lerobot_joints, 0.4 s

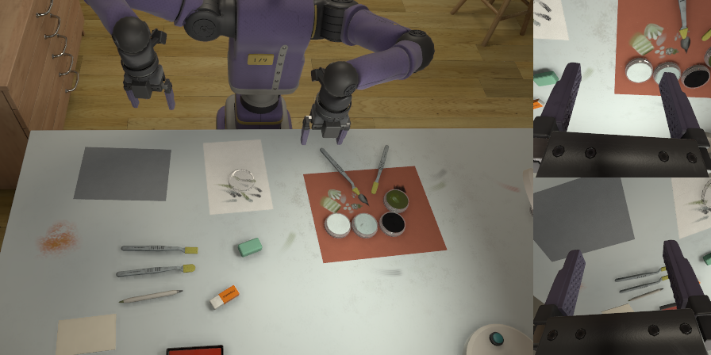R joints 10 115 15 114 -55 89 -142, 293 -273 200, 1 11 -99, 17 98 11, 68. L joints 121 33 -92 96 -71 97 -116, 380 85 181, 0 0 -100, 0 100 0, 68. Torso joints 246. Camera 983 -156 958, -54 12 -83, 8 99 9
{"right_j1.pos": 10.1, "right_j2.pos": 115.2, "right_j3.pos": 14.9, "right_j4.pos": 114.4, "right_j5.pos": -55.5, "right_j6.pos": 89.3, "right_j7.pos": -141.8, "right_grip.pos": 100, "left_j1.pos": 120.8, "left_j2.pos": 33.1, "left_j3.pos": -92.5, "left_j4.pos": 96.3, "left_j5.pos": -70.7, "left_j6.pos": 97.4, "left_j7.pos": -115.9, "left_grip.pos": 100, "t1.pos": 245.6}

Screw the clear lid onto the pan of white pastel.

{"right_j1.pos": 30.1, "right_j2.pos": 101.2, "right_j3.pos": -8.1, "right_j4.pos": 115.4, "right_j5.pos": -57.6, "right_j6.pos": 89.4, "right_j7.pos": -136.2, "right_grip.pos": 100, "left_j1.pos": 120.9, "left_j2.pos": 33.1, "left_j3.pos": -92.5, "left_j4.pos": 96.2, "left_j5.pos": -70.7, "left_j6.pos": 97.5, "left_j7.pos": -116.0, "left_grip.pos": 100, "t1.pos": 244.9}
